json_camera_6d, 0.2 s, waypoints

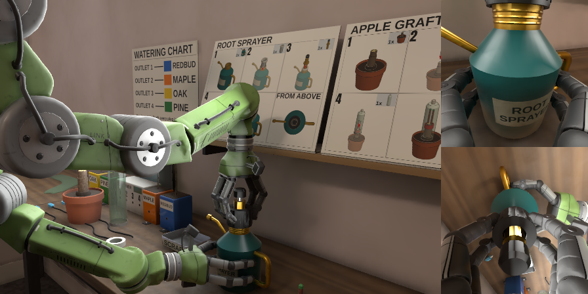R 43 154 885, 0 99 15, -88 7 -47, 39, tips 19 -27 146, 18 27 146, -18 27 146, -18 -26 145. L 41 267 902, 91 5 42, 41 14 -90, 94, tips 18 55 147, 18 -55 147, -18 -55 147, -18 55 147. Base. Camera 455, 0 -99 -15
{"right": {"position": [0.043, 0.154, 0.885], "rotation": [0.473, 0.131, -0.871, -0.881, 0.065, -0.469], "gripper": 0.039, "thumb": [0.019, -0.027, 0.146], "index": [0.018, 0.027, 0.146], "middle": [-0.018, 0.027, 0.146], "ring": [-0.018, -0.026, 0.145]}, "left": {"position": [0.041, 0.267, 0.902], "rotation": [0.100, -0.989, -0.109, 0.406, 0.141, -0.903], "gripper": 0.094, "thumb": [0.018, 0.055, 0.147], "index": [0.018, -0.055, 0.147], "middle": [-0.018, -0.055, 0.147], "ring": [-0.018, 0.055, 0.147]}, "base": [0.000, 0.000, 0.000]}

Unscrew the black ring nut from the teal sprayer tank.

{"right": {"position": [0.044, 0.151, 0.884], "rotation": [0.851, 0.079, -0.519, -0.525, 0.121, -0.843], "gripper": 0.024, "thumb": [0.018, 0.004, 0.132], "index": [0.018, -0.015, 0.124], "middle": [-0.018, -0.016, 0.124], "ring": [-0.018, 0.014, 0.125]}, "left": {"position": [0.041, 0.267, 0.902], "rotation": [0.099, -0.990, -0.104, 0.405, 0.136, -0.904], "gripper": 0.079, "thumb": [0.019, 0.023, 0.144], "index": [0.018, 0.001, 0.135], "middle": [-0.018, 0.000, 0.135], "ring": [-0.018, 0.000, 0.135]}, "base": [0.000, 0.000, 0.000]}
